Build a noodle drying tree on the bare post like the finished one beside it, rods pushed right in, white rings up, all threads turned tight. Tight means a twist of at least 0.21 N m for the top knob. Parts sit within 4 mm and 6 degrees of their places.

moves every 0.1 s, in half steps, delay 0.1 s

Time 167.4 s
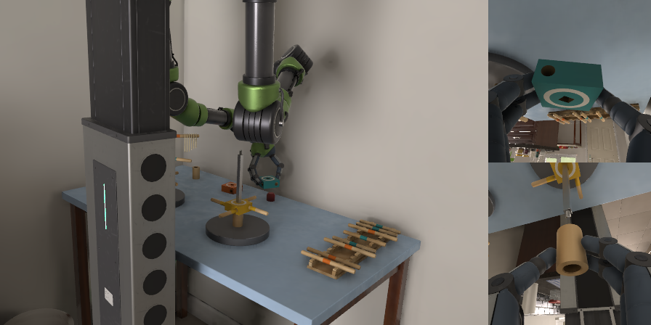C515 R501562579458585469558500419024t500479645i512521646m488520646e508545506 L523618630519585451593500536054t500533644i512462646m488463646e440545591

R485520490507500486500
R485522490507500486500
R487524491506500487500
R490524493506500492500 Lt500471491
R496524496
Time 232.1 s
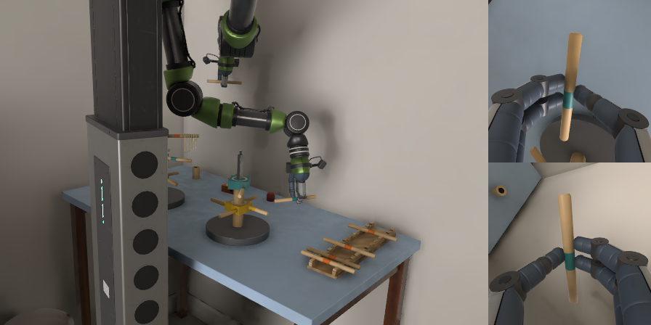C515 R478542693486565575492424564007t500487644i512512646m488511645e493502576 L545618592503596527522526406007t500512644i512488646m488488646e454544590

R519588440508488506500 L484422631469436487500
R517584435507490508500 L476416633470440485500
R518582433507492508500 L470414632470442483500
R516570432507494508500 L459414623474448480500
R499498497500500500500 L499498497500500500500
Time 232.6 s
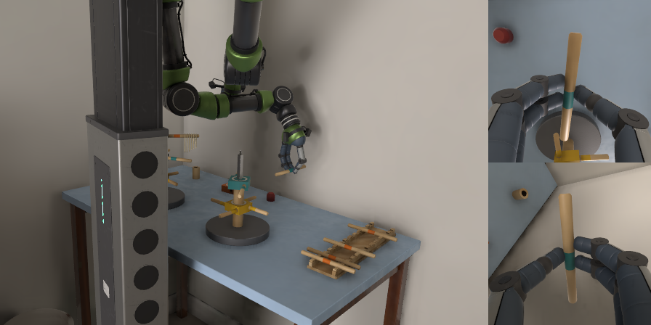C515 R482562681476560576490420560007t500487644i512512646m488511645e497519562 L542602620505600503565499424007t500512644i512488646m488488646e449545594

hold
hold
R500496500
hold
hold
